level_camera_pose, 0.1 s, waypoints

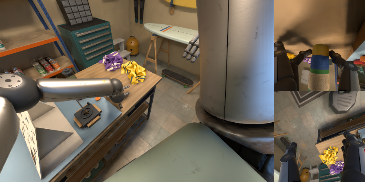R 288 217 425, 0 100 0, -87 0 -50, 126, tips 0 -75 145, 23 74 147, 0 74 147, -23 74 147. L -157 556 470, -24 70 67, -94 0 -35, 45, tips 0 36 145, 23 -97 134, 0 -27 147, -23 -104 128. Base. Camera 579, 0 75 66, 100 0 0
R572554356500600500413500450126t500500500i500500500m500500500r500500500 L461639368476570567406500465045t500500500i500500500m500500500r500500500 B500500500

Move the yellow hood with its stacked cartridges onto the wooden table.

L462638365477570567406500467066t500509500i500497497m500487500r500501501
